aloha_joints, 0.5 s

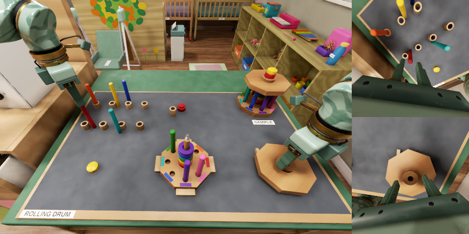R joints 125 72 -115 132 -118 99 4, 392 -302 74, 0 1 -100, 41 -91 0, 60. L joints 126 49 -111 92 -107 104 -41, 552 295 144, 0 0 -100, -75 -66 0, 30. Torso joints 227. Base. Head 0 46. Camera 196 0 441, 69 0 -73, 0 -100 0
[2.207, 0.851, -1.946, 1.609, -1.876, 1.811, -0.713, 0.27, 2.178, 1.265, -2.003, 2.310, -2.063, 1.730, 0.070, 0.55, 0.227, 0.000, 0.000, 0.000, 0.000, 0.811]

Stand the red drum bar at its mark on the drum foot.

[2.185, 0.856, -1.946, 1.618, -1.884, 1.787, -0.695, 0.27, 2.178, 1.263, -2.003, 2.309, -2.063, 1.730, 0.070, 0.55, 0.227, 0.000, 0.000, 0.000, 0.000, 0.811]
